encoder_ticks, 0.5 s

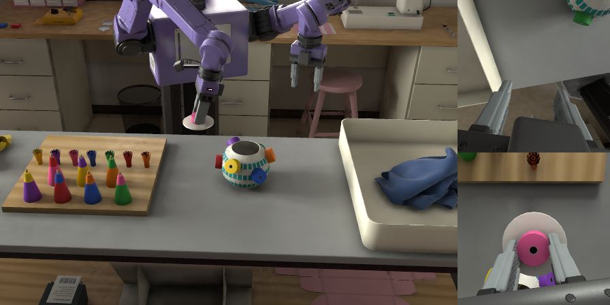R joints 148 -7 23 83 6 -89 -25, 519 -117 197, -4 -25 -97, -99 15 1, 39. L joints 128 40 68 87 79 117 142, 527 208 256, 0 0 -100, -66 -75 0, 58. Torso joints 626. Base. Camera 1866 -440 940, -81 25 -53, 29 96 0
3736,1973,2313,2995,2120,1037,1766,39,3506,2508,2817,3041,2945,3379,3660,58,626,0,0,2048

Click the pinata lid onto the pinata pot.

3519,1860,2406,2622,2080,897,1642,34,3505,2507,2817,3040,2945,3379,3659,58,626,0,0,2048
